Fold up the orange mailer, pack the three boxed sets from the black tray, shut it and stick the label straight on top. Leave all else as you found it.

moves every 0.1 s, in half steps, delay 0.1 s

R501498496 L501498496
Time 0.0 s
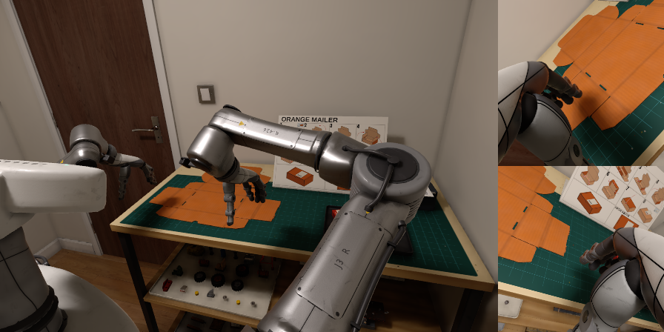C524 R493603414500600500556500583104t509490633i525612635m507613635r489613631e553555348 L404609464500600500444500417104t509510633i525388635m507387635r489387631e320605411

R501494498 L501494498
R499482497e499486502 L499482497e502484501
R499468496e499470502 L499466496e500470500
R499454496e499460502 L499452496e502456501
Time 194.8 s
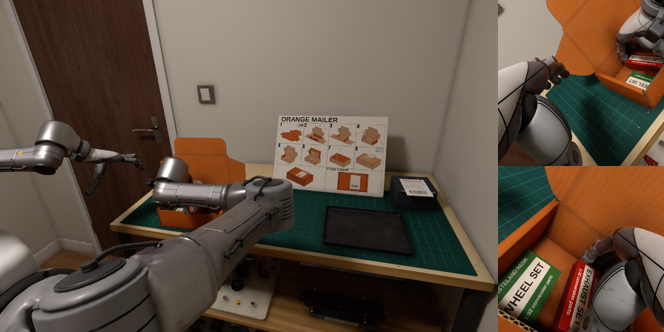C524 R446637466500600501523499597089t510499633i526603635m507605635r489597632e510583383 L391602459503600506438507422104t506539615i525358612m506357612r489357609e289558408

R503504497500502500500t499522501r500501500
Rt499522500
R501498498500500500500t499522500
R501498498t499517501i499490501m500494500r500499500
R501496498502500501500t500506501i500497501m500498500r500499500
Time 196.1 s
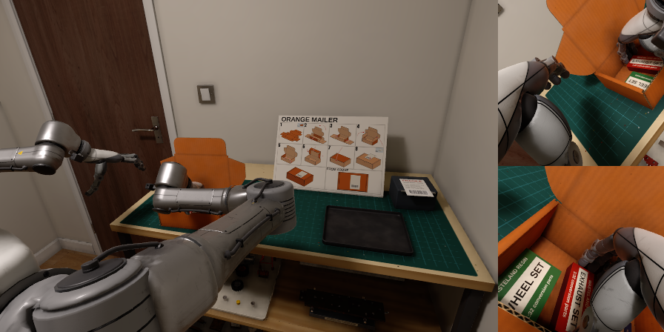C524 R447634466502600509524490597096t510496633i526606635m507608635r489600632e512582383 L391602459503600506438507422104t506539615i525358612m506357612r489357609e289558408

R500438494512500496500m500498500r500502500
R498424493510500497500e508462503
R498416487510500497500r500502500e510456501
R505412468507498498500i499500500r500505500e518454496
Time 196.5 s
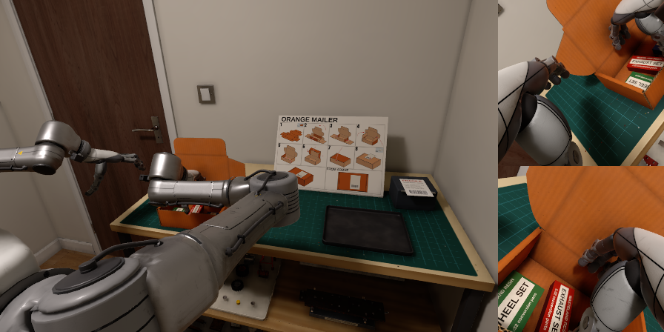C524 R446619465505598518523482596095t510496633i526606635m507606635r489602632e514575383 L391602459503600506438507422104t506539615i525358612m506357612r489357609e289558408

R516418453505494498500e536456483
R550444448501490498500e560468462
R583472451496484501500e583482438
R601488453493482502500i500499500e593484420
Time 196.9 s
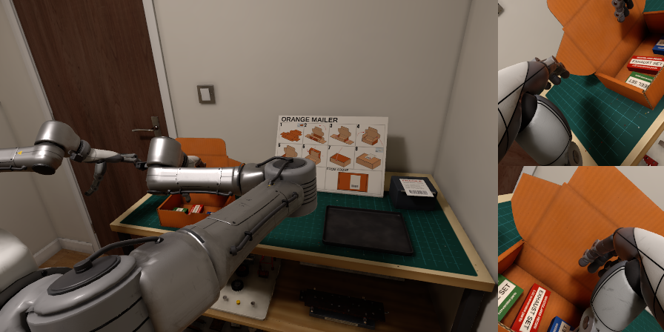C524 R455606456504598520516480597095t510496633i525606635m507606635r489606632e527568374 L391602459503600506438507422104t506539615i525358612m506357612r489357609e289558408

R602490455491482501500e587478416
R602490455491480501500e580478411
R601488455494480500500e573474405 Le503504503
R602488455494482500500
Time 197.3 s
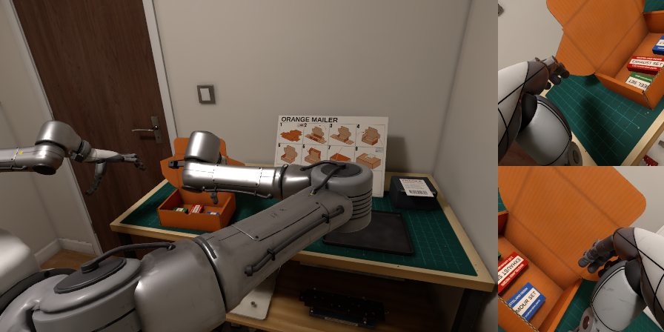C524 R477604446502599515502485599094t510496633i525605635m507606635r489606632e544563355 L391601459503600506438507422104t506539615i525358612m506357612r489357609e289558407

R601490455493482502500
R601490455491482501500
R593490458493482502500
R558492474
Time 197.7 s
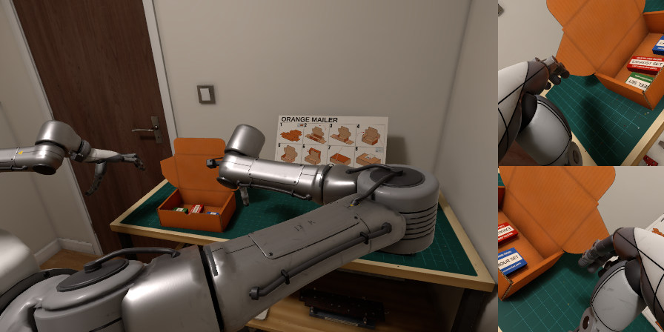C524 R498603437499599510488489599094t510496633i525605635m507606635r489606632e554557334 L391601459503600506438507422104t506539615i525358612m506357612r489357609e289558408

R521496488498496499500
hold
hold
Lt500497504i503502503m500502503r496502503
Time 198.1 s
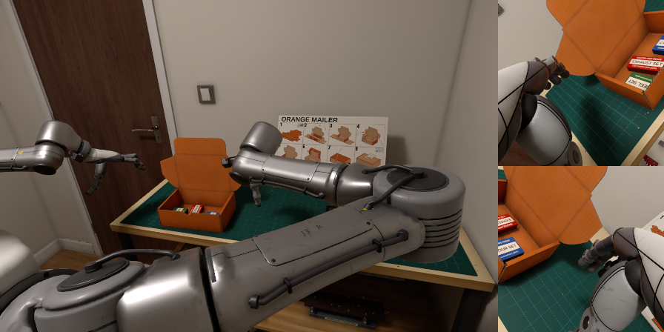C524 R500602436499600510487490599094t510496633i525605635m507606635r489606632e555555332 L391602459503600506438507422104t506539615i525358612m506357612r489357609e289558408

Lt501490509i503501502r498502503
Lt502485511i502500501m501502503r499505504
Lt501491506i501498499m501502503r501507504
Lt502484509i500498499m503502503r499507504
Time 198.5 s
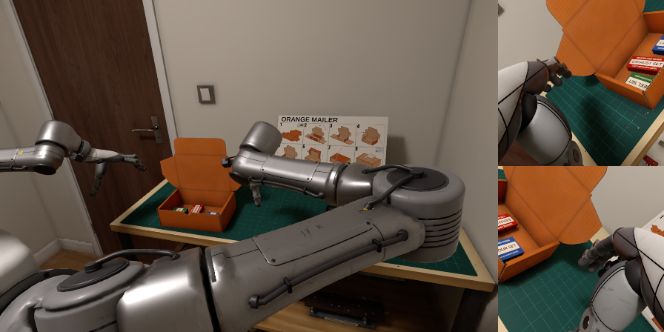C524 R500602436499600510487490599094t510496633i525605635m507606635r489606632e555555332 L391601459503600507438507422104t507526625i528358613m507359616r487362613e289558408

Lt502483508i500498499m501507503r496507504
Lt502482507i500498499m498507503r496507504
Lt502482506i500498499m495507503r496507503
Lt503481505i500498499m496507503r496507503
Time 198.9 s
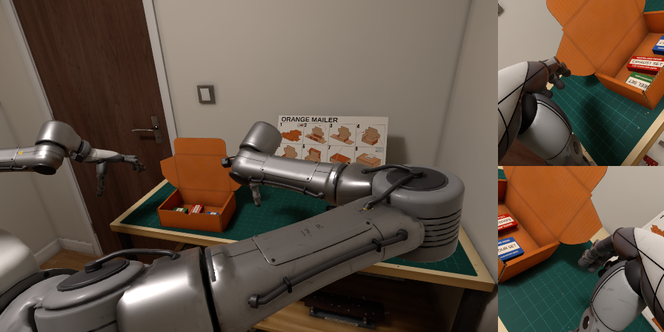C524 R500602436499600510487490599094t510496633i525605635m507606635r489606632e555555332 L391602459503600506438507422104t509507634i528355612m506367620r482371618e289558408

Lt503481504i500498499m498507502r496507503
Lt503481502i500498499m500507502r497507503
Lt503481501i500498499m500507502r499507502
Lt503481500i500498499m500507502r500507502
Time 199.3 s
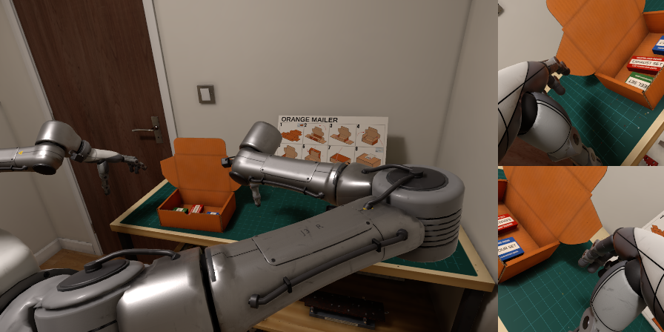C524 R500602436499600510487490599094t510496633i525605635m507606635r489606632e555555332 L391602459503600506438507422103t513483638i528353611m504375622r478379621e289558408

Lt503481499i500498499m500507502r501507502
L501498498t503481497i500498498m500507501r501507502
Lt503481497i500497498m500507501r501507502
L501498498t503482496m500507501r501507501
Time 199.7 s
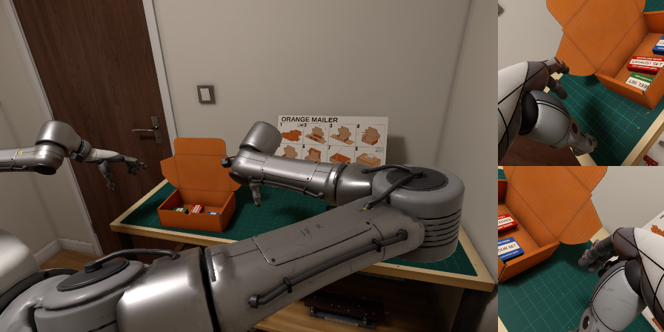C524 R500602436499600510487490599094t510496633i525605635m507606635r489606632e555555332 L392602459503600506438507422077t517460636i528350609m504384624r480388623e289558408

Lt503482494i500498499m500507501r501507501
Lt503483493i501497497m500507500r501507501
Lt504483492m500507500r501507501
Lt503484490m502503502r504502502
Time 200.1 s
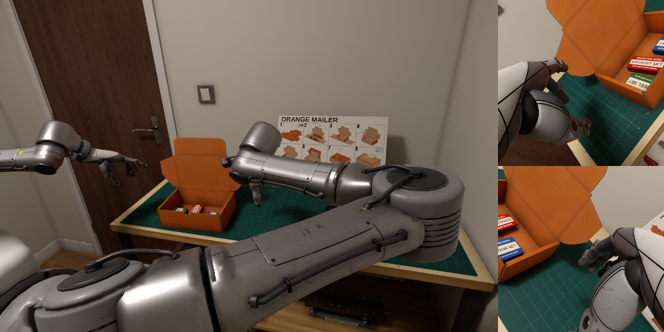C524 R500602436499600510487490599094t510496633i525605635m507606635r489606632e555555332 L392602459503600506438507422053t521439628i529346606m504393625r481397625e289558408

Lt503485490i500499499m503503502r504502502
Lt503487490m503503502r504502502
Lt503489490m501507500r501507500
Lt502492491m498507500r498508500
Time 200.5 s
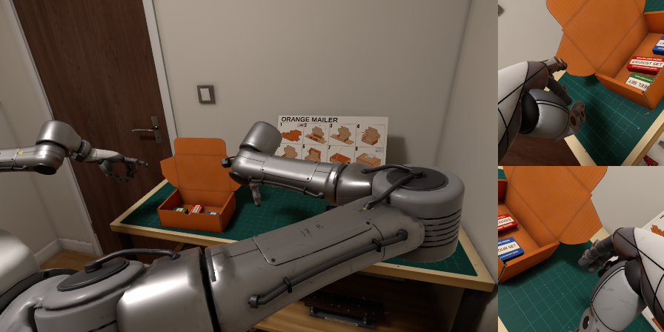C524 R500602436499600510487490599094t510496633i525605635m507606635r489606632e555555332 L392602459503600506438507422034t525422616i529345605m507398627r485400627e289558408

Lt502494492m497507500r498508500
Lt502494492m498507499r498507500
Lt502495491m499507499r500507499
Lt502495491m500507499r500507499
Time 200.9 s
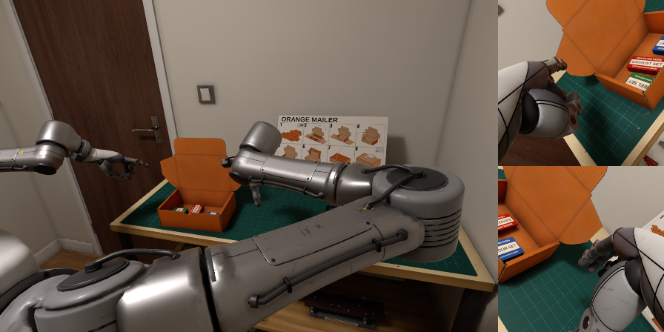C524 R500602436499600510487490599094t510496633i525605635m507606635r489606632e555555332 L392602459503600506438507422022t527414606i529345605m505407626r483410626e289558408

Lt501497492m500507499r501507499
Lm500507499r501507499
Lt500500498m500507498r501507499
Lt500500499m500506498r501507498
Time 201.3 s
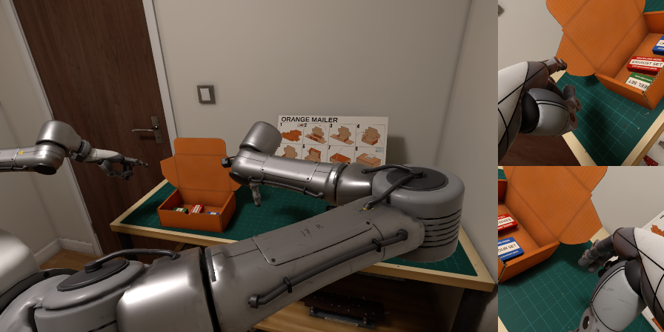C524 R500602436499600510487490599094t510496633i525605635m507606635r489606632e555555332 L392602459503600506438507422014t528411598i529345605m505415625r484419625e289558408

Lt500500499m502503502r503503501
Lt500499498m502503501r503504500
Lm501506498r501506498
Lt500499498m499506498r499507498
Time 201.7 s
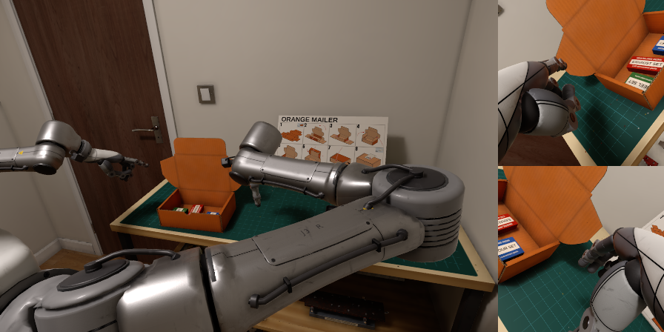C524 R500602436499600510487490599094t510496633i525605635m507606635r489606632e555555332 L392602459503600506438507422011t528410597i529345605m506421624r487425624e289558408

Lm499506498r499507498
Lt500500498m499506497r500506497
Lt500500499m500506497r500506497
Lm500506497r500506497
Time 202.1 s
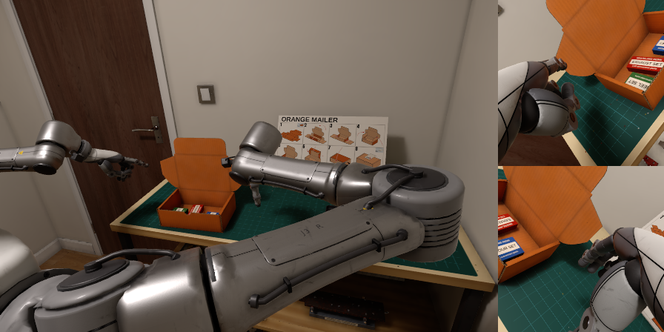C524 R500602436499600510487490599094t510496633i525605635m507606635r489606632e555555332 L392602459503600506438507422007t529410594i529345605m505429621r486433621e289558408

Lm500506497r501506497
Lm500506497r501506497
Lm500505497r501506497
Lm500505496r501506497
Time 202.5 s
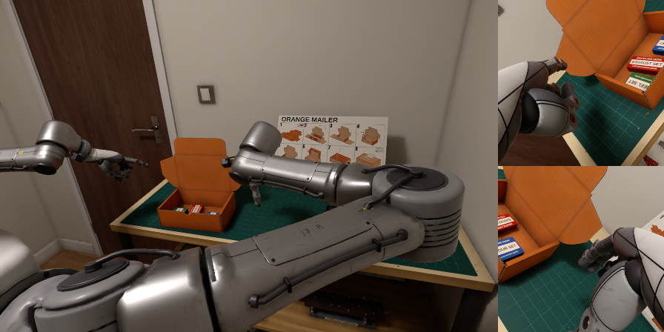C524 R500602436499600510487490599094t510496633i525605635m507606635r489606632e555555332 L392602459503600506438507422003t529410595i529345605m505436617r487441617e289558408

Lm500505496r501505496
L503498492494500504500m500505496r501505496
L508500482483500513500m500505496r500505496
L514500473474500519500m500505496r500505496
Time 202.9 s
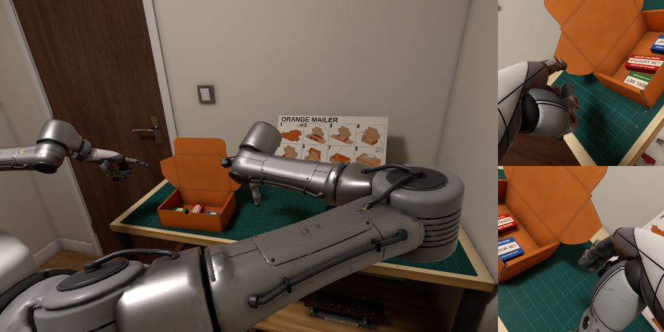C524 R500602436499600510487490599094t510496633i525605635m507606635r489606632e555555332 L392602457499600501438500422000t529410595i529345605m505442612r488447612e291557410

L516498472471500522500m500504496r501505496
L518496472471500522500m500504496r501505496
L519496475471500522500m500504496r501504496
L521498478473500522500m500504496r500504496
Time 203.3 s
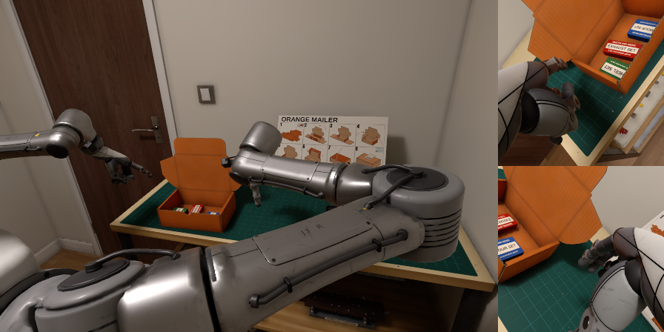C524 R500602436499600510487490599094t510496633i525605635m507606635r489606632e555555332 L395602451483597480440474424000t529410595i529345605m505447607r488454607e302553417

L524500481473500522500t500500499m500504496r501504495
L532502488471498522500m500504496r500504495
L542504496471498522500m500503495r501504495
L552508501471498522500t500500499m500503495r500504495
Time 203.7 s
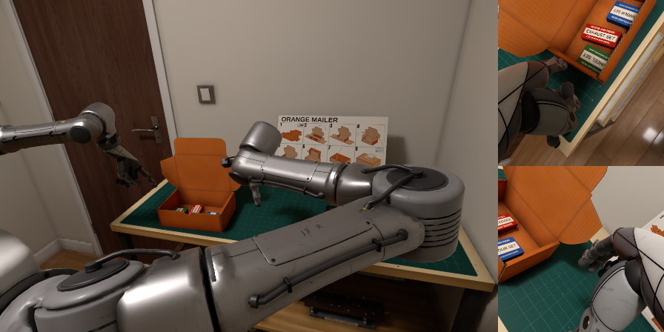C524 R500602436499600510487490599094t510496633i525605635m507606635r489606632e555555332 L401602448469586460447449432000t529410594i529345605m505452602r489458601e318552425

L559512506473498522500m500503495r501503495
L566512512474496521500t500500499m500503495r500503495
L565514514474496521500t500500499m500503495r501503495
L552512510480498516500t500500499m500503495r500503495
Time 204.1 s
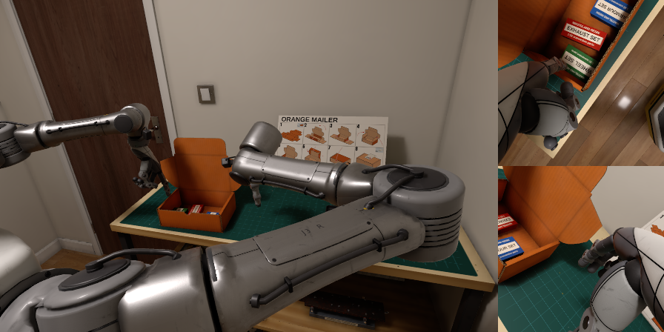C524 R500602436499600510487490599094t510496633i525605635m507606635r489606632e555555332 L415605449458570442459428444000t529410593i529345605m505456595r489462595e342553431

L524506504t500500499m500502495r500503495
Lm500502495r500502495
R494496498 Lm500502495r501502495
Lm501502495r501502495
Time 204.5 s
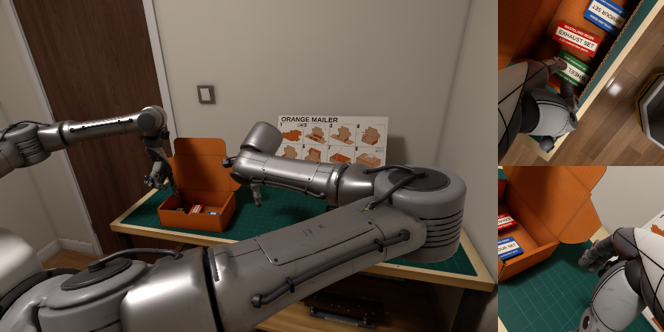C524 R500602436499600510487490599094t510496633i525605635m507606635r489606632e555555332 L418605450455566440461425447000t529410592i529345605m505458589r490465589e348554432

L499498497m501502495r500502495
Lm500501495r500502495
Lm500501495r500502495
Lm500501495r500501495
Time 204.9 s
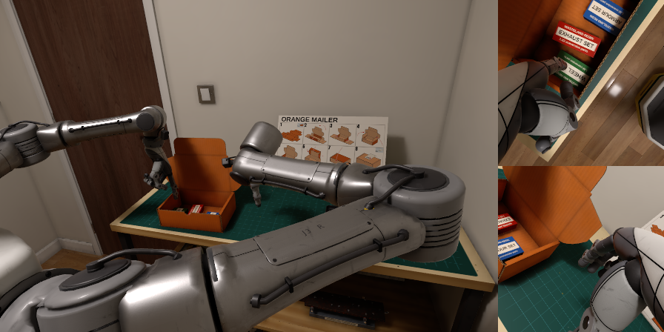C524 R501602436499600510487490599094t510496633i525605635m507606635r489606632e555555332 L418605450455566440461425447000t529410592i529345605m506460583r490468582e348554432

Lm500501495r500501495
Lm500501495r500501495
Lm500501495r500501495
Lm500501495r500500496
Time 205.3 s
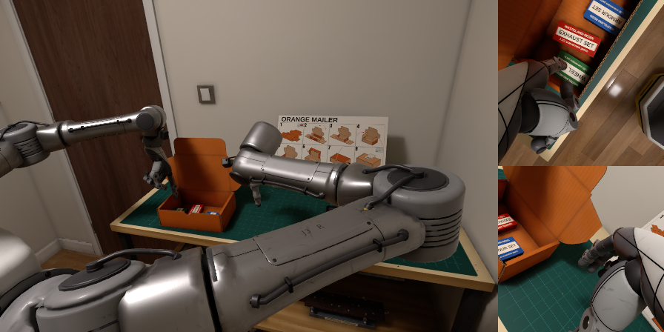C524 R500602436499600510487490599094t510496633i525605635m507606635r489606632e555555332 L418605450455566440461425447000t529410592i529345605m506461580r490469576e348554432

Lm500501495r500500497
Lr500499498
Lm500500496r500499498
Lm500500496r500499498
Lr500499498
Lr500499498
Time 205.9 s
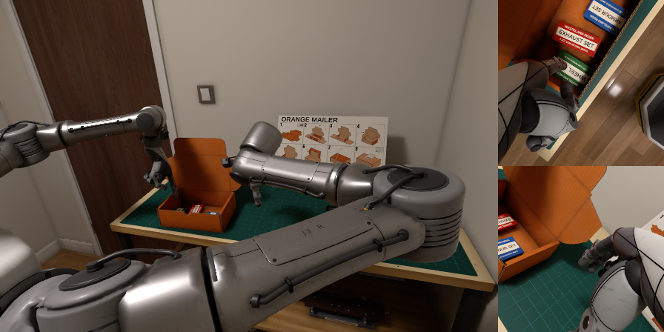C524 R500602436499600510487490599094t510496633i525605635m507606635r489606632e555555332 L418605450455566440461425447000t529410592i529345605m505461575r490467570e348554432

Lm501499497r500499498
Lr500499499
L496498499r500498499
Lm500499497r500498499
Lr500499499
Lr500499498
Lm500499497r500499498
hold
L496512499r500498499
L498534499m501499498r500498499e506518502
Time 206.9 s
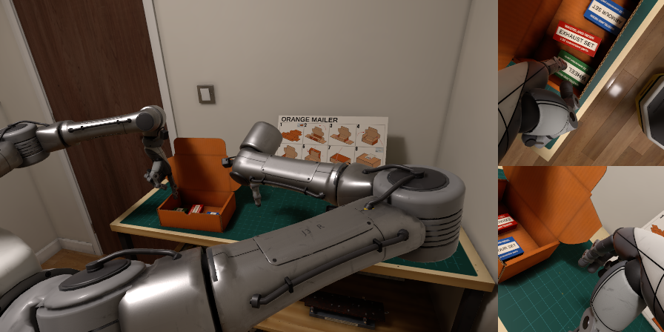C524 R500602436499600510487490599094t510496633i525605635m507606635r489606632e555555332 L418605450455566440461425447000t529409591i529345605m505459572r490464567e348555432

L498548499e509524503
L498546499r499499498e508526503
L496536499m500499498r499499498e506522502
L498524499r500499498
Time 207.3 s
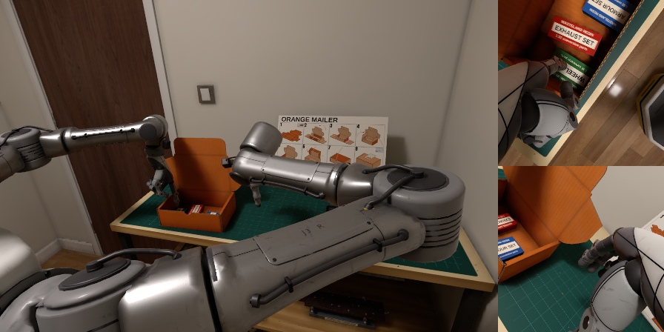C524 R501602436499600510487490599094t510496633i525605635m507606635r489606632e555555332 L418615450455566439461425447000t529409591i529345605m506459572r490462565e348559432

L499518497m500499498r500498499
L497516497m500499498r500498499
L497512497
hold
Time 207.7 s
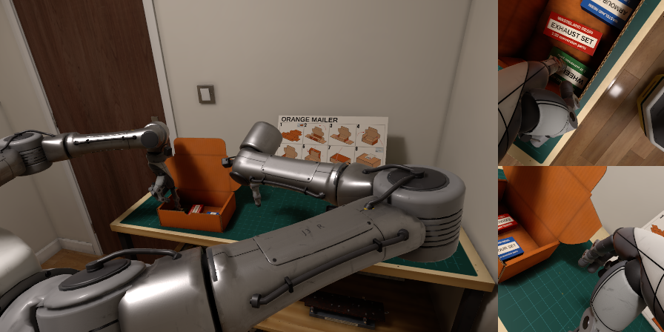C524 R500602436499600510487490599094t510496633i525605635m507606635r489606632e555555332 L417619450455566440461425447000t529409591i529345605m505457570r489460564e348561432

hold
Lm501499499
hold
L499500502
L504502508
L509504512
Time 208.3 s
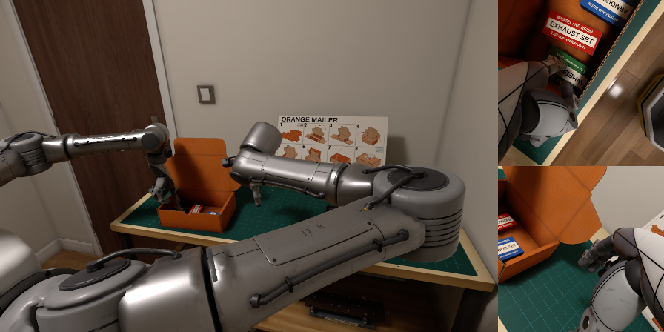C524 R500602436499600510487490599094t510496633i525605635m507606635r489606632e555555332 L418620451455566440461425447000t529410591i529345605m506457570r489459563e349561432

L512502515i500499499
L513502517i500498497
L512502519i500497496
L511488512
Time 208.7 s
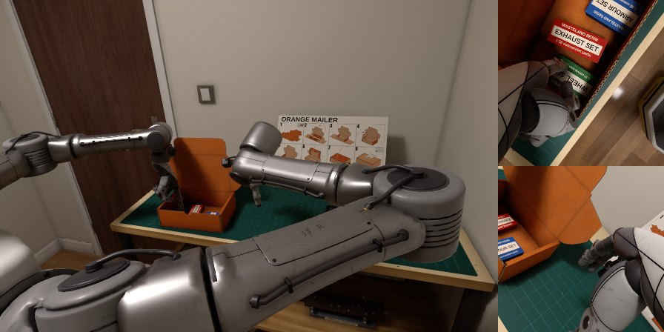C524 R500602436499600510487490599094t510496633i525605635m507606635r489606632e555555332 L421620454456566440461425446000t529410591i529347606m506457570r489459563e353562432

L510466501i501496495
L527454484i500499499
L559460465i500501502
L580478454
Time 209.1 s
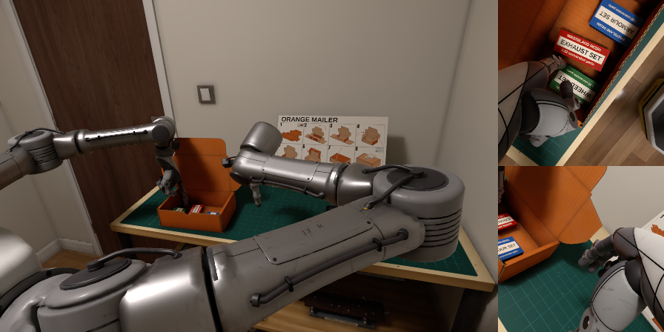C524 R500602436499600510487490599094t510496633i525605635m507606635r489606632e555555332 L426614454456566440461425446000t529410591i529343602m506457570r489459563e359558432

L579494456e575494492
Re499498504 L569506460i500501501
L560510462
L544514471
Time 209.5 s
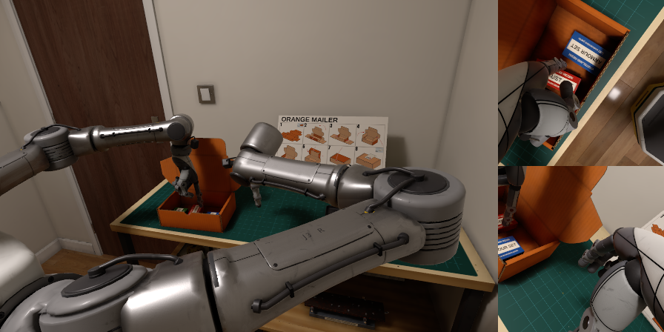C524 R501602436499600510487490599094t510496633i525605635m507606635r489606632e555555332 L443613445455566440461425447000t529410591i529345604m506457570r489459563e372557430

L521526482
L505526493
L496522499
L496514499
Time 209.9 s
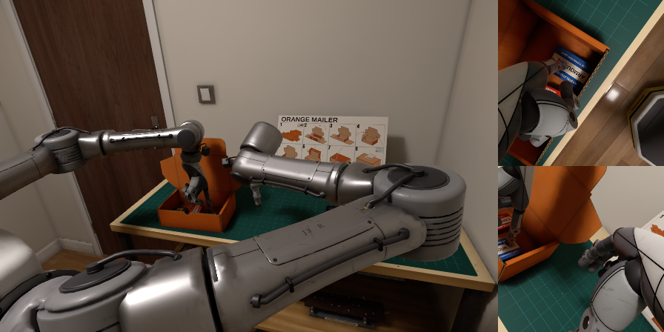C524 R501602436499600510487490599094t510496633i525605635m507606635r489606632e555555332 L447618442455566440461425447000t529410591i529345604m506457570r489459563e375560429

hold
hold
hold
hold
L498502506
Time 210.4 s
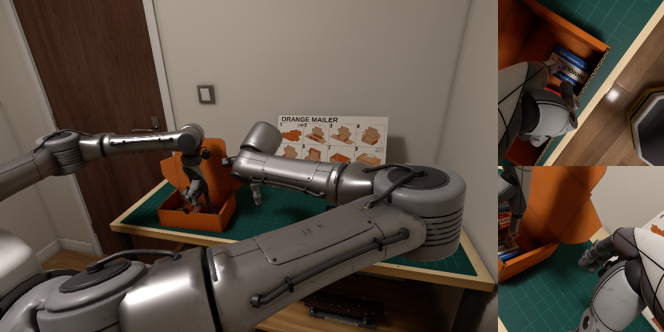C524 R501602436499600510487490599094t510496633i525605635m507606635r489606632e555555332 L447619442455566440461425447000t529410591i529345604m506457570r489459563e375561430

L500504513
L503502516
L502500518
L502498520500500500500
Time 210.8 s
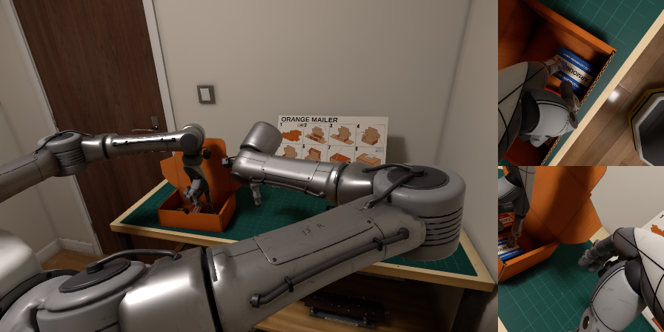C524 R501602436499600510487490599094t510496633i525605635m507606635r489606632e555555332 L448620445455566440461425447000t529410591i529345605m506457570r489459563e378562429

L502494520
L499470510
L488444498503500497500
L460432486512502491500
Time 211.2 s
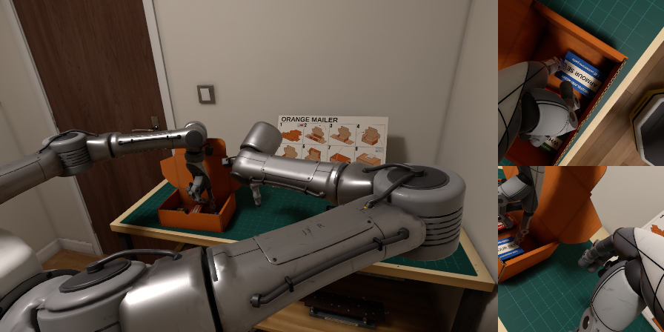C524 R501603436499600510487490599094t510496633i525605635m507606635r489606632e555555332 L449616448455566440461425447000t529409591i529345605m506457570r489459563e378559429

L432432476520504484500
L417440477526504479500
L419448482529502478500
L432460493528500480500
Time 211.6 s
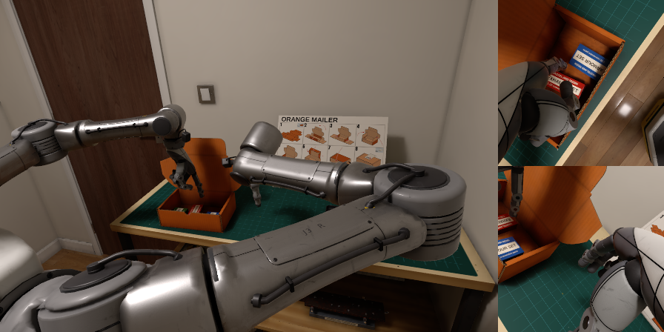C524 R500602436499600510487490599094t510496633i525605635m507606635r489606632e555555332 L435604445463580453451440437000t529409591i529345605m506457570r489459563e351551431

L442468501528496480500
L449476508528496480500
L451478513529496478500
L452480515529494478500
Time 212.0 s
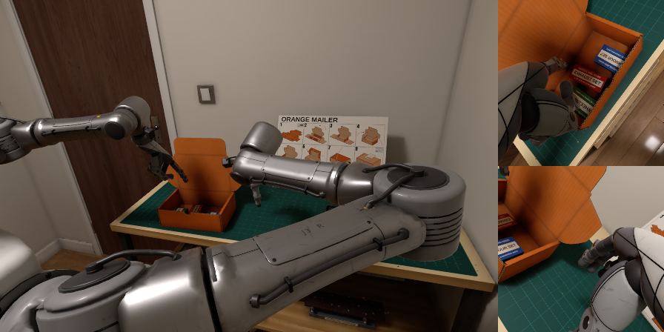C524 R501602436499600510487490599094t510496633i525605635m507606635r489606632e555555332 L424598447477593472445464425000t529409591i529345604m506457570r489459563e330550429

L452482515528494480500
L453482513528496480500
L455480514529496478500e426506470
L455482514529494478500
